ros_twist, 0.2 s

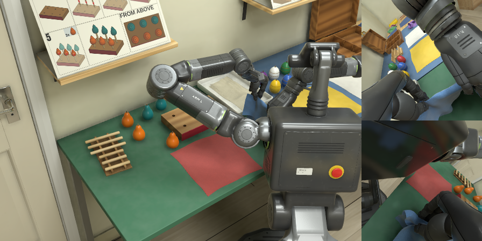R 263 66 82, 0 0 -100, -59 81 0, 0, tips 15 38 125, 21 54 126, 4 49 126, -12 47 122, -28 49 109. L 381 141 132, 0 -1 -100, -59 81 -1, 0, tips 14 -41 124, 22 -50 126, 7 -50 126, -12 -47 121, -28 -49 110. Base. Camera -971 414 1083, 78 2 -62, 2 -100 0

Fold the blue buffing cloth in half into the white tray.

right_twist: {linear: {x: -0.005, y: -0.021, z: 0.060}, angular: {x: 0.00, y: 0.00, z: 0.00}}
right_gripper: {position: 0.000}
right_thumb: {thumb_x: 0.000, thumb_y: 0.000, thumb_z: 0.000}
right_index: {index_x: 0.000, index_y: 0.000, index_z: 0.000}
right_middle: {middle_x: 0.000, middle_y: 0.000, middle_z: 0.000}
right_ring: {ring_x: 0.000, ring_y: 0.000, ring_z: 0.000}
right_little: {little_x: 0.000, little_y: 0.000, little_z: 0.000}
left_twist: {linear: {x: 0.005, y: -0.001, z: 0.022}, angular: {x: 0.00, y: 0.00, z: 0.00}}
left_gripper: {position: 0.000}
left_thumb: {thumb_x: 0.000, thumb_y: 0.000, thumb_z: 0.000}
left_index: {index_x: 0.000, index_y: 0.000, index_z: 0.000}
left_middle: {middle_x: 0.000, middle_y: 0.000, middle_z: 0.000}
left_ring: {ring_x: 0.000, ring_y: 0.000, ring_z: 0.000}
left_little: {little_x: 0.000, little_y: 0.000, little_z: 0.000}
cmd_vel: {linear: {x: 0.000, y: 0.000}, angular: {z: 0.00}}
